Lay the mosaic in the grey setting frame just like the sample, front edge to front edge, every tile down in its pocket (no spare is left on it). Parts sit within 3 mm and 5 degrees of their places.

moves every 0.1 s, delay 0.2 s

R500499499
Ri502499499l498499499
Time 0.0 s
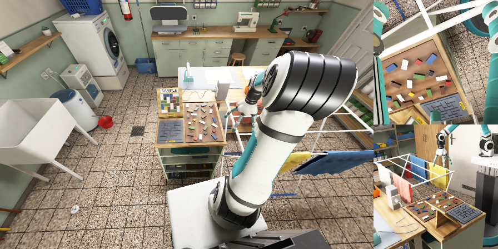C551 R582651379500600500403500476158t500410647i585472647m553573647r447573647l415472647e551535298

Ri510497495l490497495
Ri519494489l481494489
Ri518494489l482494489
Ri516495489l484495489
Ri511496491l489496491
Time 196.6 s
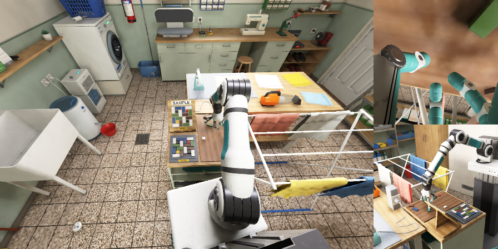C551 R566707413526596486571491570035t500475646i613464629m515521647r485521647l387463629e545577348

R494496526501491508500
R493499536503485512500
R483501530504481514500
R471503516505480514500
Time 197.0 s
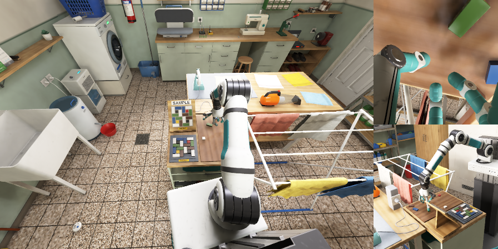C551 R564704422519598490564496577035t500475646i613464629m515521647r485521647l387463629e545578348

R469507499505484512500
R475510487504489508500
R485512488502494504500
R494511494501498502500
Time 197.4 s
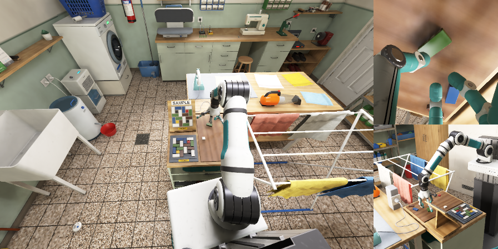C551 R552707427503600498542500591035t500475646i613464629m515521647r485521647l387463629e545580349

R499508497
hold
hold
hold
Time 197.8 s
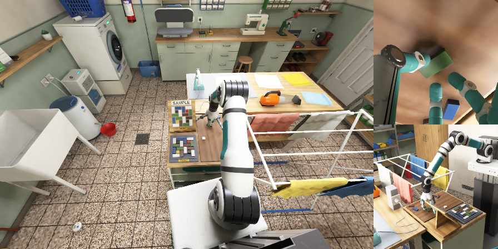C551 R549711424500600500539500592035t500475646i613464629m515521647r485521647l387463629e545580349

R500503500500499500500t500501500m499498500r501499500
R499507500500498500500t500505500m497496500r503496500
R499506499t500508500m495493500r505493500
Rt500510500m494491500r506491500
Rt500505500m497495500r503495500
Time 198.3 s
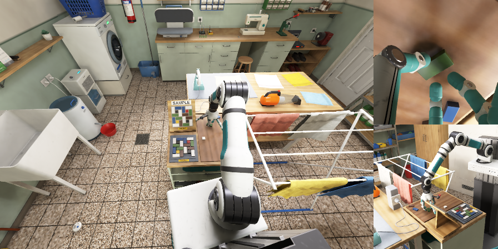C551 R549712425500600500538500593031t500476646i613464629m514519647r486520647l387463629e545581350

Rt500501499m499498499r501499499
Rt500506496i498500502m497495496r503496496l502501502
Ri495501504r503496497l504501504
Ri494502505m497496498l505502505
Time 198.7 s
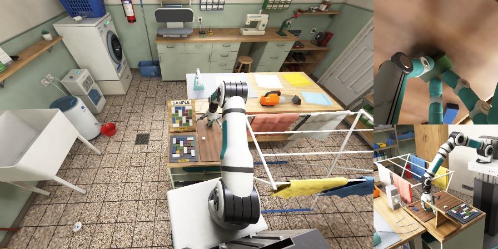C551 R549713425500600500537500593018t500483647i613464629m510514648r490514647l387463629e544581350

R501499499t500503499i494502505m497496498r502496499
R501498499t500504498i495502504r502496498l503501503
R500495499t500505497i495502504m497495497r503495497l503501502
R500489499t500506497i494502504m497495497r503495497l503501502
